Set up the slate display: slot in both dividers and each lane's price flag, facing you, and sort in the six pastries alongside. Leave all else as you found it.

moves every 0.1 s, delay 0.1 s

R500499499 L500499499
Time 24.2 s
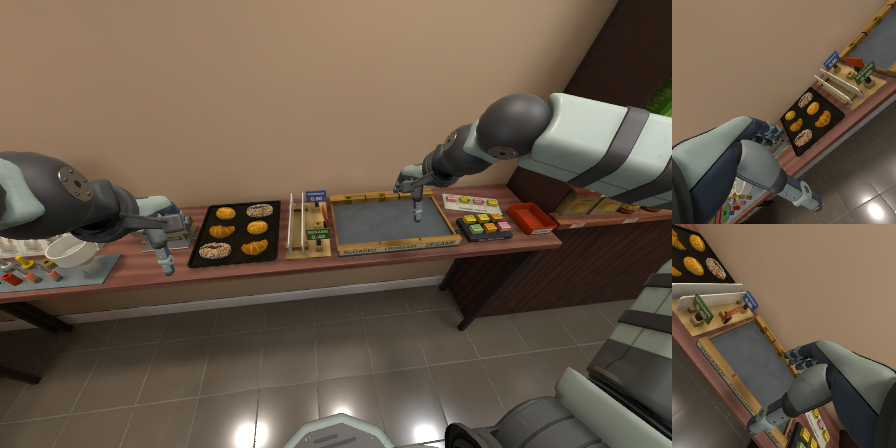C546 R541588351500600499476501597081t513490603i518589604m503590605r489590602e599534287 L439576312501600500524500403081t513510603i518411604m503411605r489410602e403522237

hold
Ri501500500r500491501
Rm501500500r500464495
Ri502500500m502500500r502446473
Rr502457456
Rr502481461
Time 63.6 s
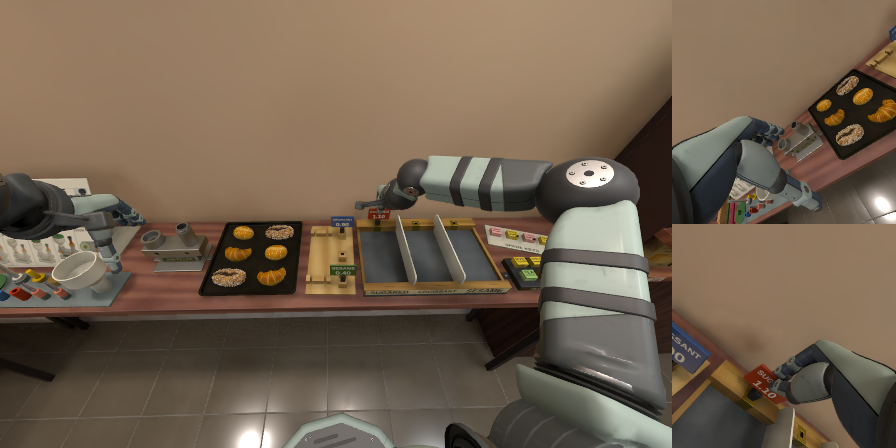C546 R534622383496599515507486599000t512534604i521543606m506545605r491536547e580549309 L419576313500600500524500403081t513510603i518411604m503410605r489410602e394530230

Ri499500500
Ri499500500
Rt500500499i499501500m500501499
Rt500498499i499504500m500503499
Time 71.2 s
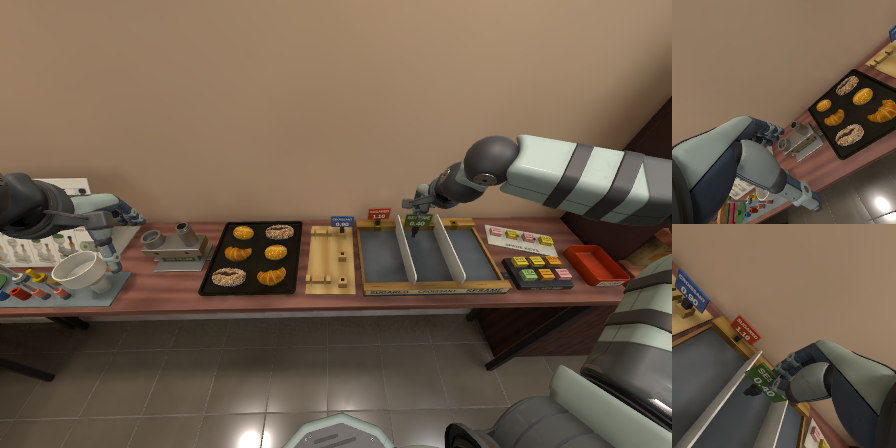C546 R557605362501600502503498600000t513534604i520544605m506545605r492536547e602542291 L419576313500600500524500403081t513510603i518411604m503411605r489410602e394530231

R555503532501501499500
R552509531
R548513529501500499500
R543515526
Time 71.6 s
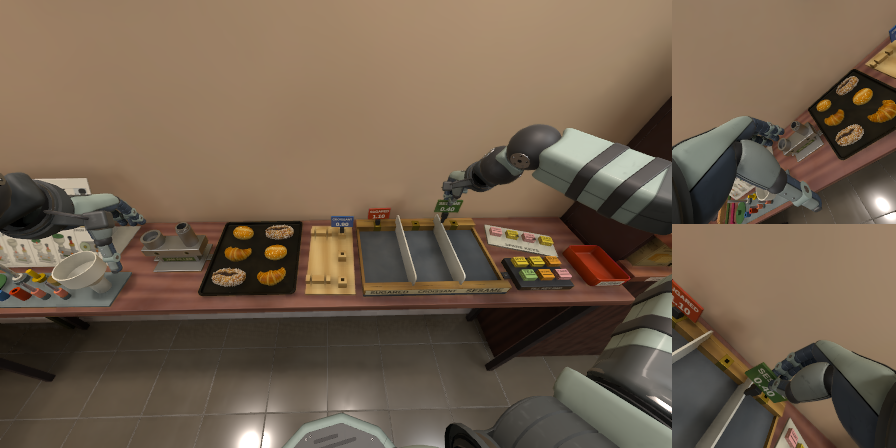C546 R580606376501600503503497600000t513534604i520544605m506545605r492536547e607548289 L419576313500600500524500403081t513510603i518411604m503411605r489410602e394530231

R530515518
R516515510501501499500
R506508503
R501502500
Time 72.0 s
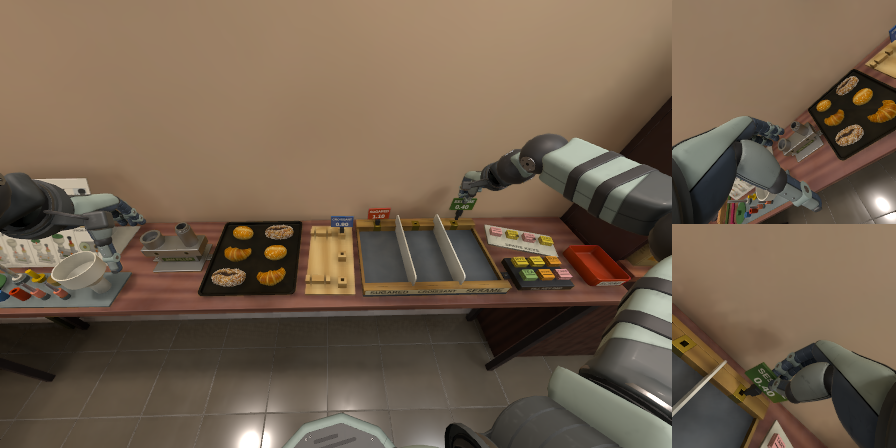C546 R593613385501600503504497600000t513534604i520544605m506545605r492536547e605552292 L419576313500600500524500403081t513510603i518411604m503411605r489410602e394530230

hold
hold
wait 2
R498498498
hold
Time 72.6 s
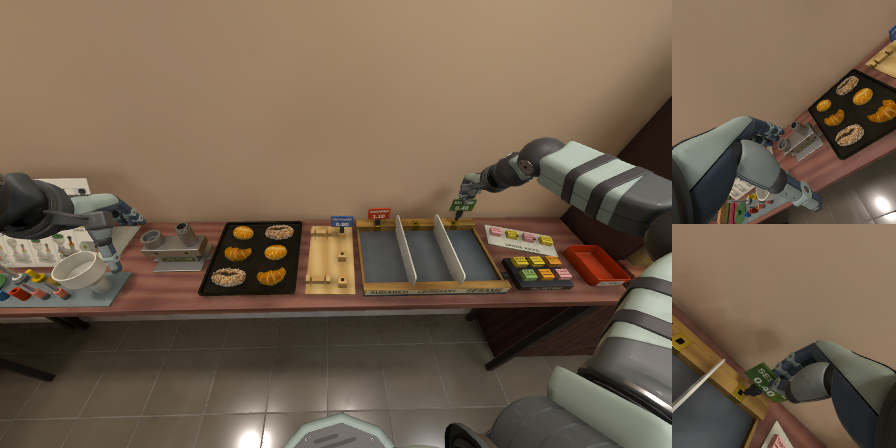C546 R594614385502600504504496600000t513534604i520544605m506545605r492536547e606552293 L419576313500600500524500403081t513510603i518411604m503411605r489410602e394530230

hold
R499499499
Rt507531482
hold
R499500499500499500500
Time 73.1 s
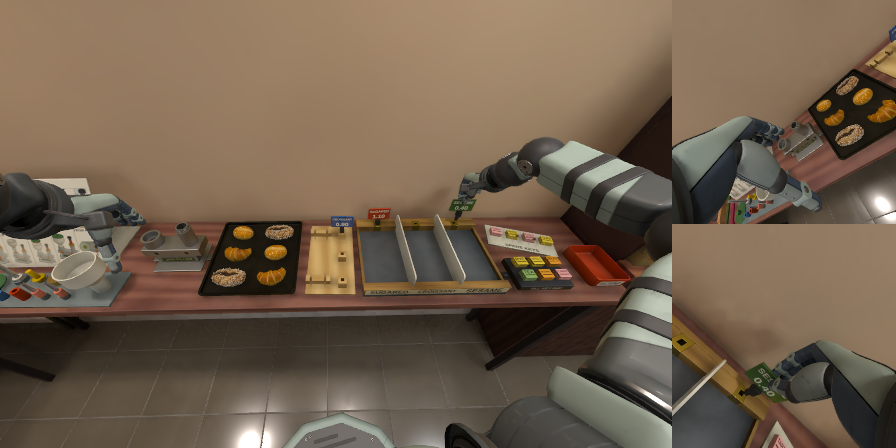C546 R593614385502600504504496600000t514534604i520544605m506545605r492536547e605552293 L419576313500600500524500403081t513510603i518411604m503410605r489410602e394530230

R499503499e501507502
R499505499e501507502
R499507499e500504502
R499506499e499502502
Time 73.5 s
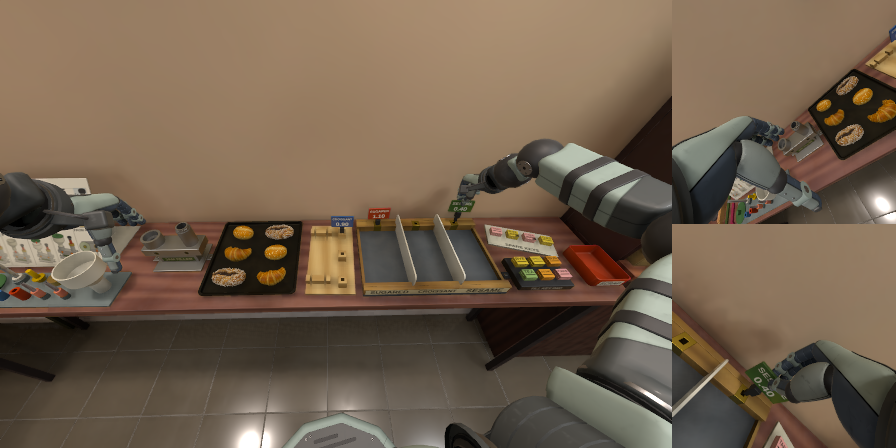C546 R593615385502600504503496600000t514534604i520545605m506544605r492536547e606554293 L419576313500600500524500403081t513510603i518411604m503411605r489410602e394530230

R500506499
R500504499
hold
hold
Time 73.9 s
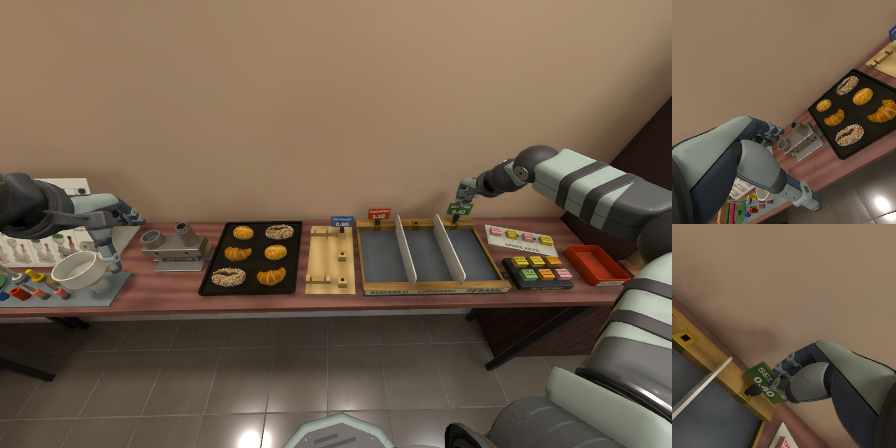C546 R593618385502600504503496600000t514534604i520545605m506544605r492536547e606555293 L419576313500600500524500403081t513510603i518411604m503411605r489410602e394530230

hold
R500500499501498501500
R500502498501497501500
R501504498501495501500
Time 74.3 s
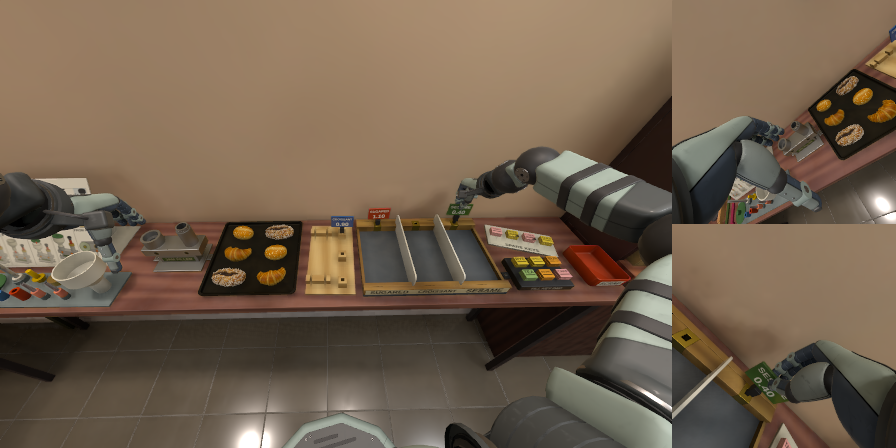C546 R593619385501600504502496600000t514534604i520545605m506544605r492536547e607555293 L419576313500600500524500403081t513510603i518411604m503411605r489410602e394530230

R501505498501494502500
R501505498501495502500
R501503498501497501500
hold
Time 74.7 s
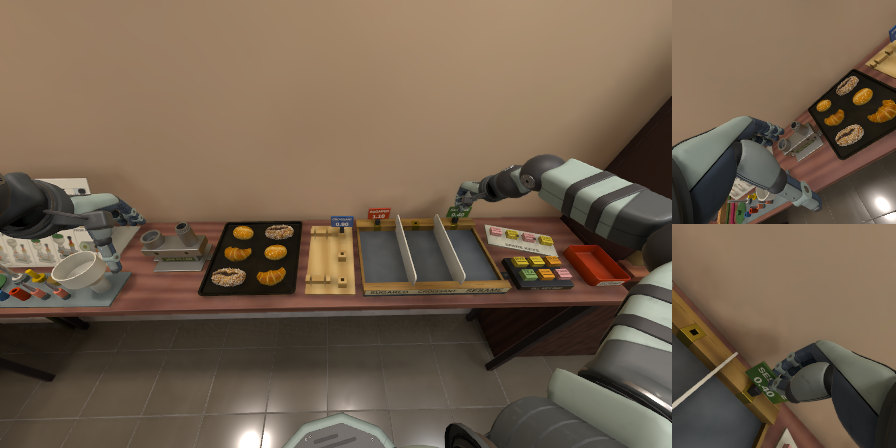C546 R593621385498600506494494600000t514534604i520545605m506544605r492536547e609558292 L419576313500600500524500403081t513510603i518411604m503411605r489410602e394530230

R500500498500499500500t504524488i496488494m498488493
R499499499t501509497i499496498m499496498
Rt500499500i501500500m499500500
Ri501500500m499501500
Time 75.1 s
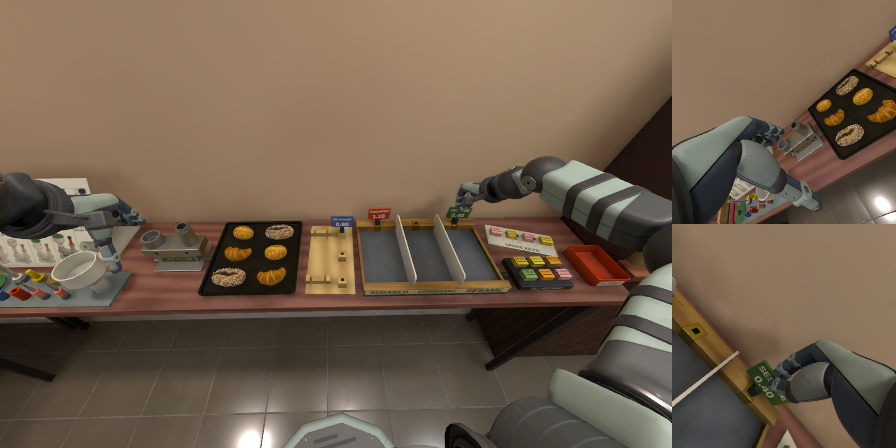C546 R593621385498600506493494600000t514534605i520546605m507544605r492536547e609558292 L419576313500600500524500403081t513510603i518411604m503410605r489410602e394530230

Ri501500500m500501500
Rt500500499i500500499m500501500
Rt500498500i500502500m500503500
Rt499493499i500507499m500508499r500499502
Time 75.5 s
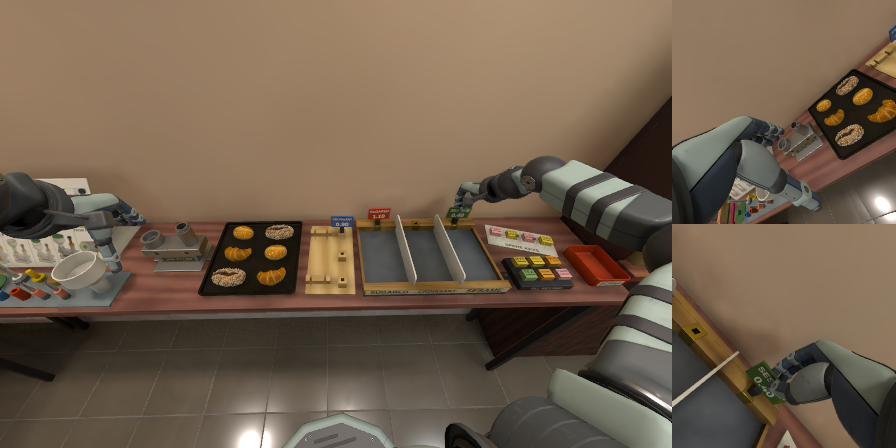C546 R593621385498600506493494600002t514532604i521547605m506546606r492536547e609558292 L419576313500600500524500403081t513510603i518411604m503410605r489410602e394530230

Rt499493500i499507500m499507500r500499504
Rt499495500i499504500r500499504
Rt499498500r500499505
Rr500499504
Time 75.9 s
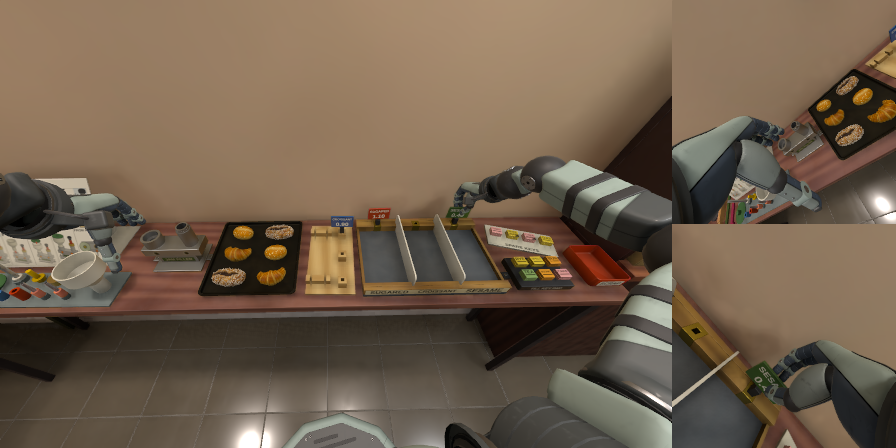C546 R593621385498600506493494600016t513525604i520553605m505553605r492535551e609558292 L419576313500600500524500403081t513510603i518411604m503410605r489410602e394530230

Rr500499504
hold
hold
R500490499
R498480498
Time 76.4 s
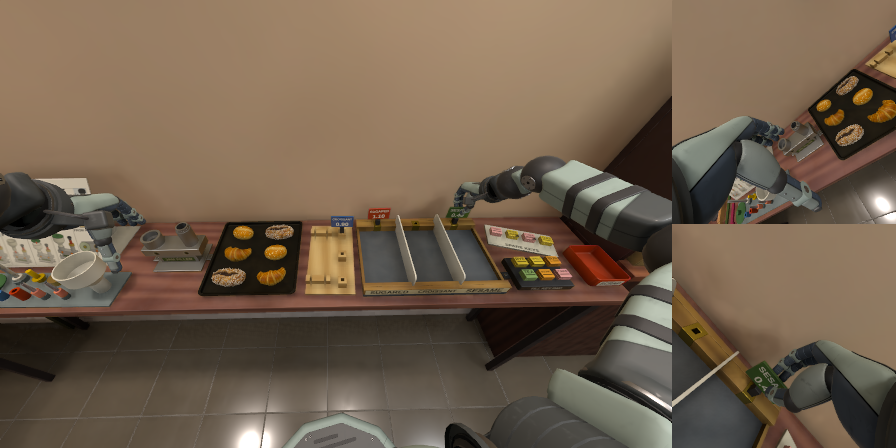C546 R593621385498600506493494600016t513525604i520553605m505554605r492534555e609558292 L419576313500600500524500403081t513510603i518411604m503411605r489410602e394530230

R489475498
R477475497500501500500
R459484495499501500500
R445495494499501500500
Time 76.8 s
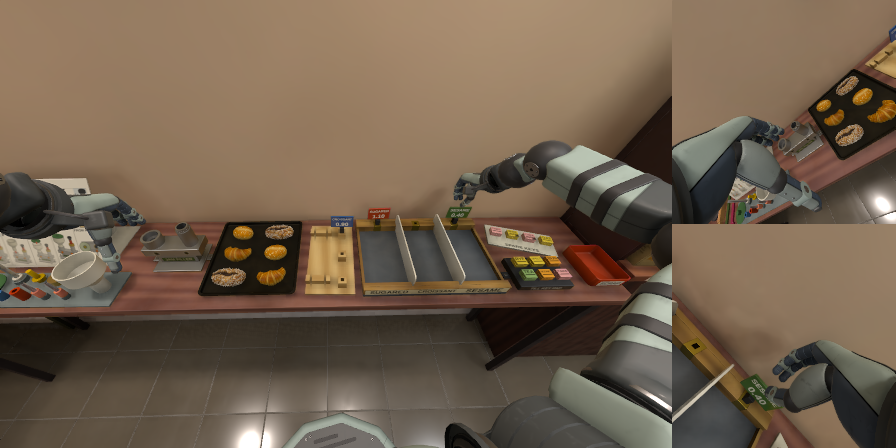C546 R589612385498600506494494600016t513525604i520553605m505554605r492534555e607553291 L419576313500600500524500403081t513510603i518411604m503411605r489410602e394530231

R439500493499501500500
R438501493499501500500
R438501493499501500500
R438501492499501500500e465491522
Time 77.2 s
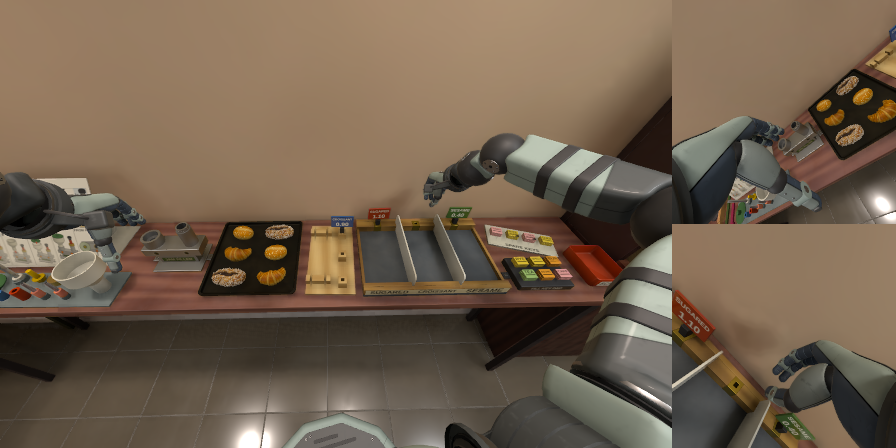C546 R565611382499600504495496600016t513525604i520553605m505554605r492534555e599548297 L419576313500600500524500403081t513510603i518411604m503411605r489410602e394529230

R439501492499501500500e462493521
R439501493499501500500e457493521
R439501493499501500500e454493519
R441501493499501500500e452496516
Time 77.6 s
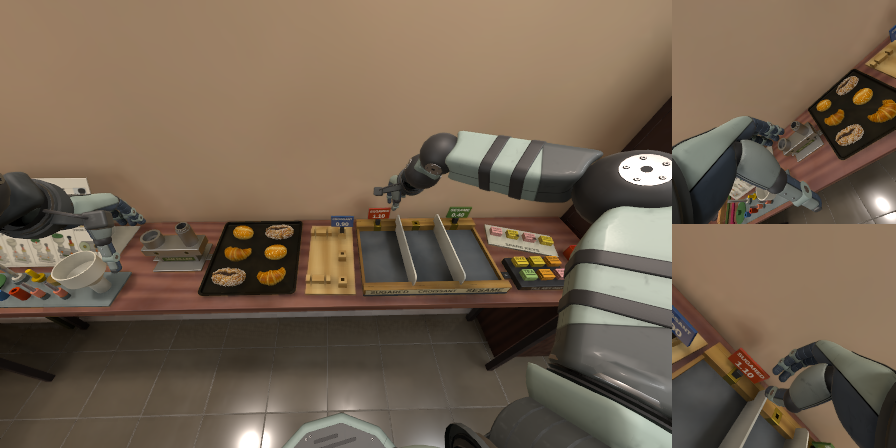C546 R535612378500600502498498600016t513525604i520553605m505554605r492534555e578543307 L419576313500600500524500403081t513510603i518411604m503411605r489410602e394529230

R443501493499501500500e451498513
R448500493499501500500e453500510
R460500494499501500500
R473500496
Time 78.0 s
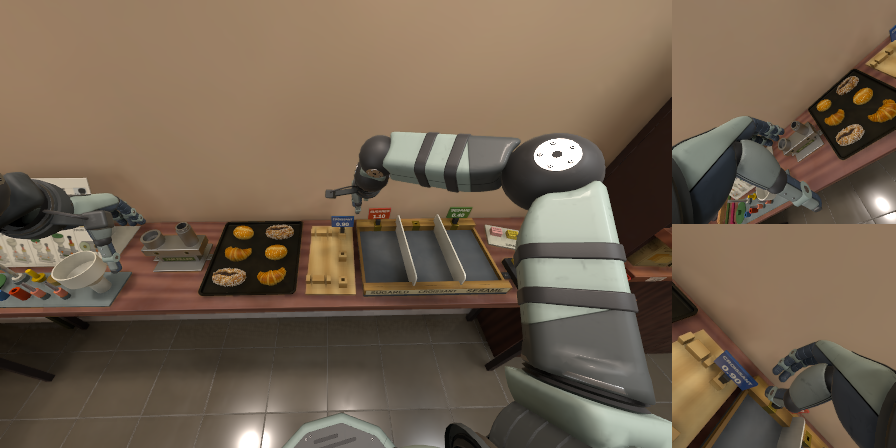C546 R514613376500600500499500600016t513525604i520553605m505554605r492534555e563542310 L419576313500600500524500403081t513510603i518411604m503410605r489410602e395529230

R487500498
hold
hold
hold
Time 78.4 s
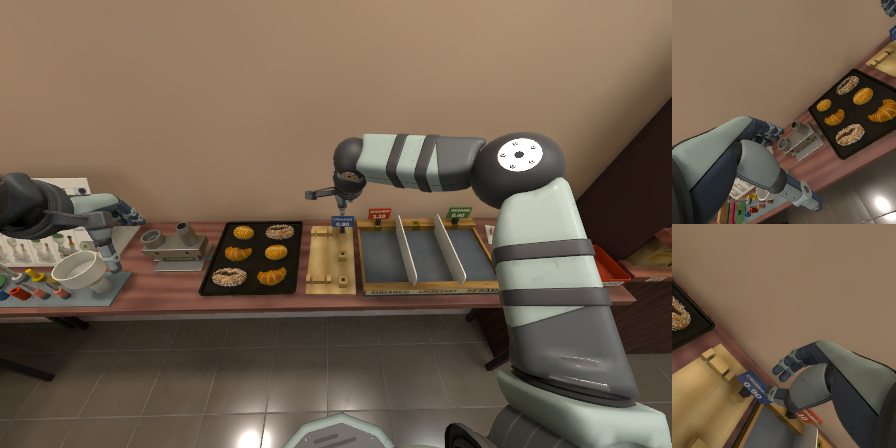C546 R507613375500600500500500600016t513525604i520553605m505554605r492534555e556542311 L419576313500600500524500403081t513510603i518411604m503410605r489410602e395529230

hold
hold
R502499500
R503499500
hold
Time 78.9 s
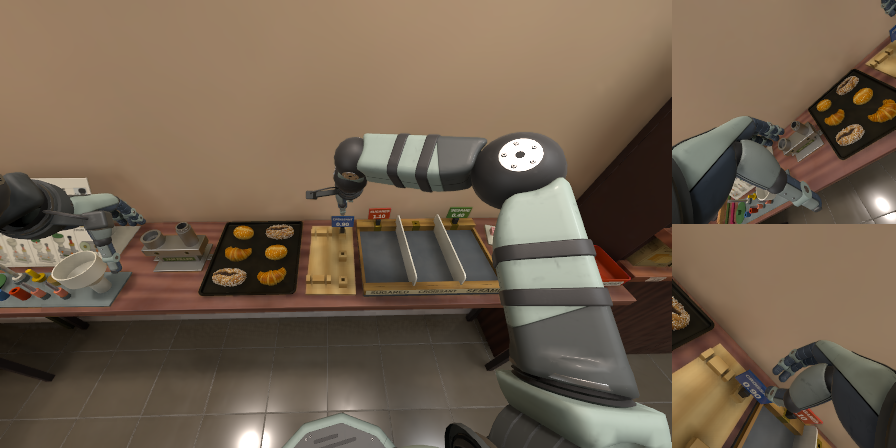C546 R507613375500600500500500600016t513525604i520553605m505554605r492534555e556542311 L419576313500600500524500403081t513510603i518411604m503410605r489410602e394529230

hold
hold
R501507499
R500514499499500500500
R500516499
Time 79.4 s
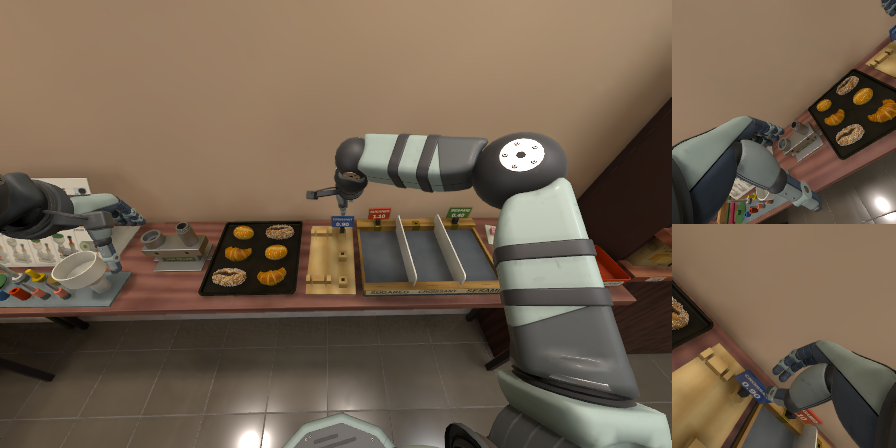C546 R507614375500600500500500600016t513525604i520553605m505554605r492534555e557543311 L419576313500600500524500403081t513510603i518411604m503411605r489410602e394530230

R501513499
R501511498
R501510499
R501506499
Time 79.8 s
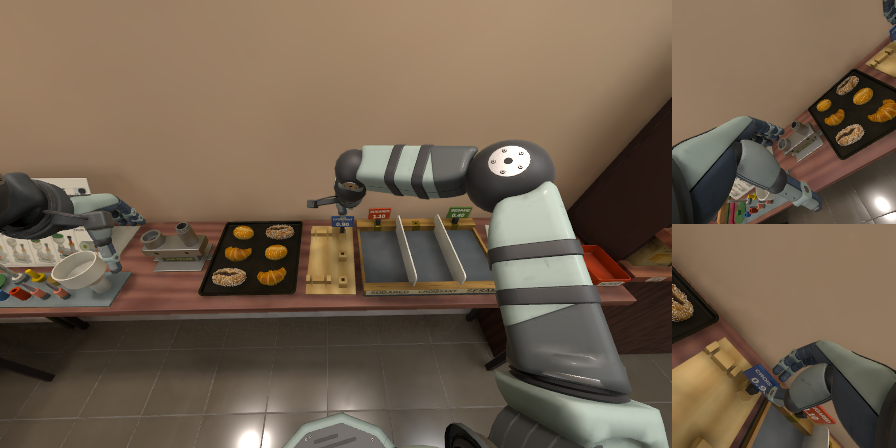C546 R507620375501600499500501600016t513525604i520553605m505554605r492534555e556545313 L419576313500600500524500403081t513510603i518411604m503411605r489410602e394529230

hold
hold
Rt500501500i500499500m500498500
Rt500504500i500495500m500495500
Rm500495500
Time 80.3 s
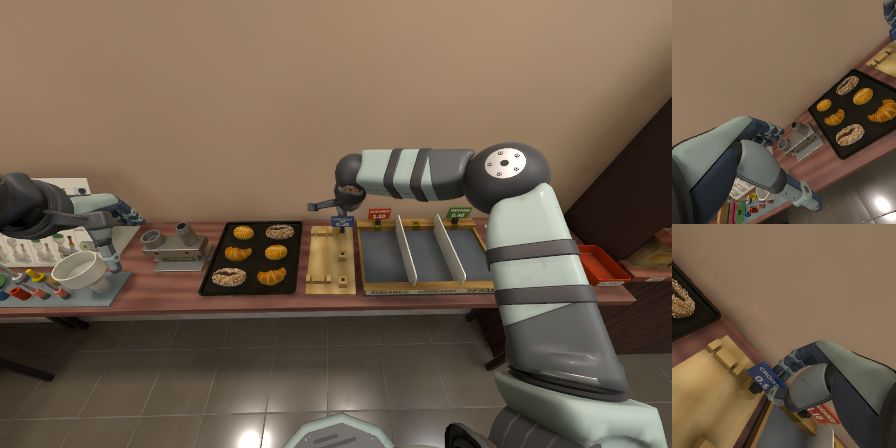C546 R507622375500600499500501600014t513526604i520553605m505553606r492534555e556546313 L419576313500600500524500403081t513510603i518411604m503411605r489410602e394529230

Ri500495500m500494500
Rt500503501i500495500m500494500
Rt500503501i500495500m500494500
Rt500504500i500495500
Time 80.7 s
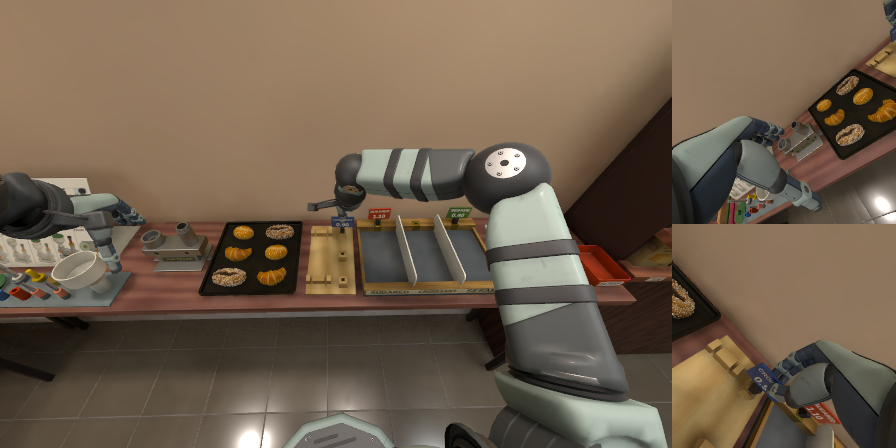C546 R507622375500600499500501600004t513530605i520546606m505545606r492534555e556546313 L419576313500600500524500403081t513510603i518411604m503410605r489410602e394529230

Rm500499499
Rt501513495i499495497m500494496r500500499
Rt503525489i497489494m499489493r500500497
Rt504532483i496486492m498485491
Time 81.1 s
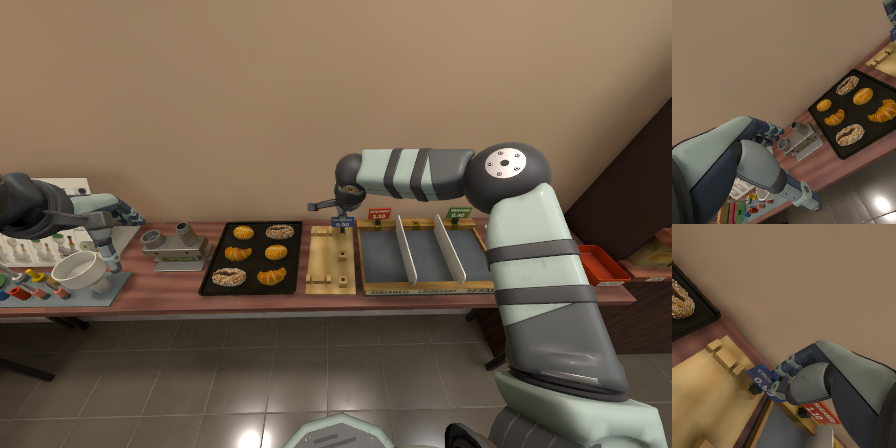C546 R507622375500600499500501600000t513532605i520544605m506544605r492534555e556546313 L419576313500600500524500403081t513510603i518411604m503411605r489410602e394529230

Rt504530484
Ri496486493m498485491r500500498
Rr500500498
R501498499r500500498
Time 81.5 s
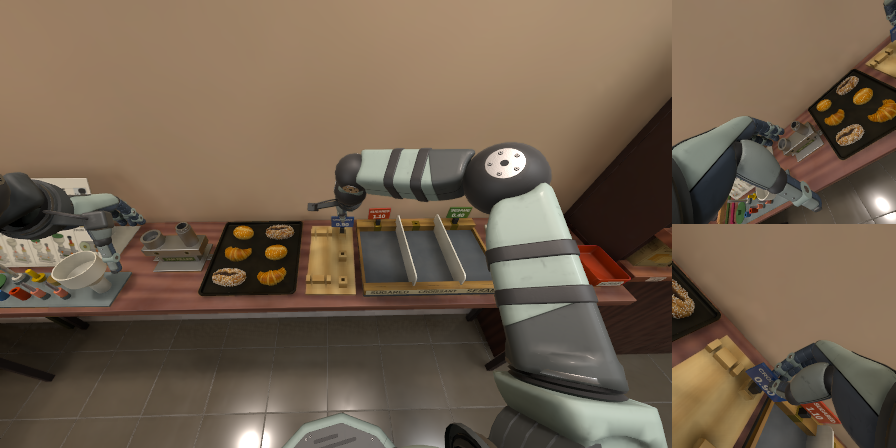C546 R507622375500600499500501600000t513533604i520543605m505543605r492534552e556546313 L419576313500600500524500403081t513510603i518411604m503411605r489410602e394529230

R501492499
R501485499m499485491r500500498
R500482499
R500482499
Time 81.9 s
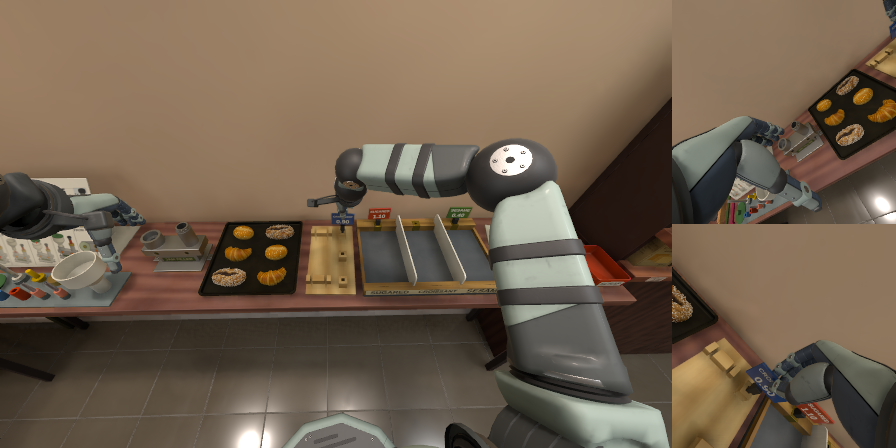C546 R507618375500600499500501600000t513533604i520543605m505543605r492534550e556545312 L419576313500600500524500403081t513510603i518411604m503411605r489410602e394529230

R501488499r500501498
R501496499
hold
hold
R511497500r500501499
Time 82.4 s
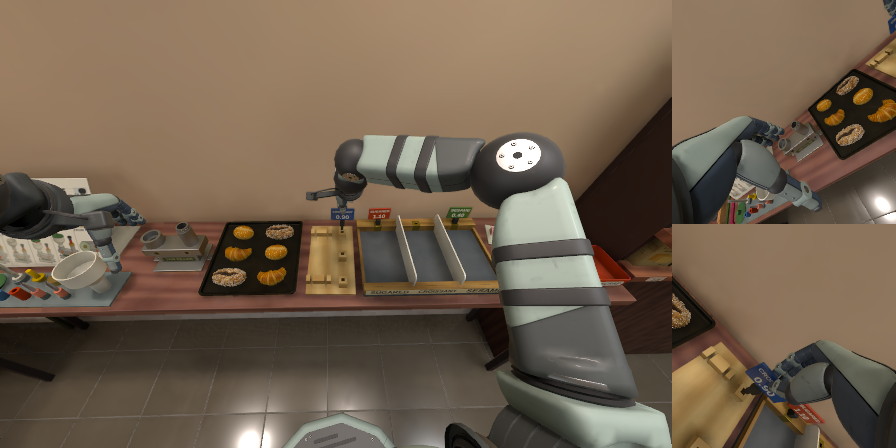C546 R507614375500600499500501600000t513533604i520543605m505543605r492535547e556542311 L419576313500600500524500403081t513510603i518411604m503411605r489410602e394530230

R523493500
R540487502500499500500e534497494
R552484503e543498491
R560483506501499500500
